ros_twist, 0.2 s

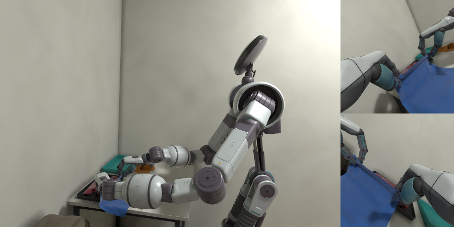R 762 85 95, 47 7 -88, 87 14 48, 0, tips 20 49 152, 27 65 155, 6 64 154. L 793 294 94, 33 -49 -81, -64 51 -57, 0, tips 22 -49 153, 30 -67 154, 6 -61 154. Base. Camera 266 1400 704, 16 -98 -14, -98 -17 6

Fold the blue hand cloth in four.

right_twist: {linear: {x: -0.049, y: 0.006, z: -0.042}, angular: {x: 0.02, y: -0.12, z: -0.15}}
right_gripper: {position: 0.000}
right_thumb: {thumb_x: 0.000, thumb_y: 0.000, thumb_z: 0.000}
right_index: {index_x: 0.000, index_y: 0.000, index_z: 0.000}
right_middle: {middle_x: 0.000, middle_y: 0.000, middle_z: 0.000}
left_twist: {linear: {x: -0.045, y: 0.004, z: -0.046}, angular: {x: -0.04, y: -0.14, z: -0.17}}
left_gripper: {position: 0.000}
left_thumb: {thumb_x: 0.000, thumb_y: 0.000, thumb_z: 0.000}
left_index: {index_x: 0.000, index_y: 0.000, index_z: 0.000}
left_middle: {middle_x: 0.000, middle_y: 0.000, middle_z: 0.000}
cmd_vel: {linear: {x: 0.000, y: 0.000}, angular: {z: 0.00}}
